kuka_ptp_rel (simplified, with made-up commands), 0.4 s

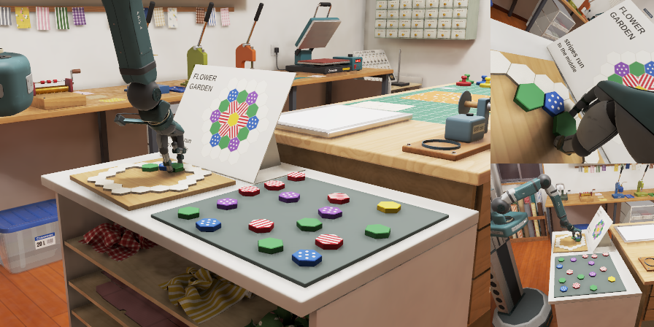R joints -41 63 102 -27 -7, 488 384 37, 11 0 -99, 69 72 7, 25, tips 15 19 124, 15 72 125, 7 45 64. Torso joints 748. Base. Camera 137 -961 399, 36 90 -25, 92 -38 -1

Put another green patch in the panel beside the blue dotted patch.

PTP_REL {A1 -0.02, A2 0.83, A3 -0.95, A4 0.13, A5 0.01}
GRIP(9.7)
